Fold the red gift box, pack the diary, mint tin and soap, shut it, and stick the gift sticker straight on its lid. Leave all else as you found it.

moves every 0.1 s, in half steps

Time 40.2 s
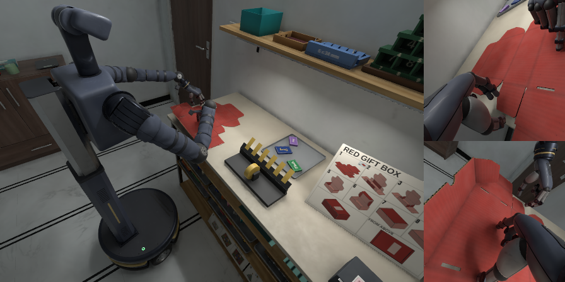C542 R490699506501600500461500592066t516492622i515602625m506543574r490540566l479539560e491665409 L481697564514599497403514518035t515478624i523429625m506427625r490460565l479461559e380636545

L507514495t501488497i500506499m500507498r500500499l500500498
L509508491t500505501i500497501m500499501r500500501l500500501
L505504493491500497500m500498501r500500501
L502500500478500489500t500508502
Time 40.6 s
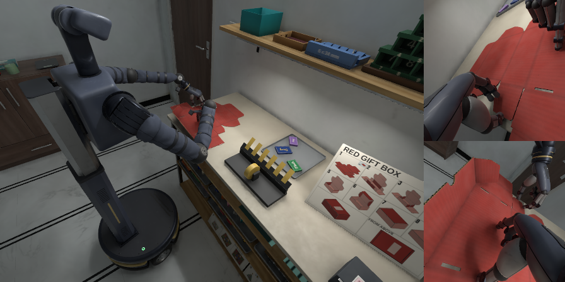C542 R490699506501600500461500592066t516492622i515602625m506543574r490540566l479539560e491665409 L482698563515599496403516518031t514475624i523429625m506429625r490460565l478461559e381638544

L497502505469500482500t502505501
L497502507467500479500t502505501
L497504509467500479500
L495504509465500479500
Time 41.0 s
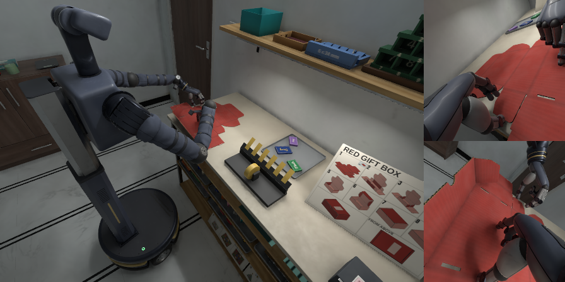C542 R490699506501600500461500592066t516492622i515602625m506543574r490540566l479539560e491665409 L482697564529592474406533512036t514479624i523428626m506428625r490460566l478461560e382643540

L497502505471502484500t503503500
L500496500
L505486495t504503500
L505476495
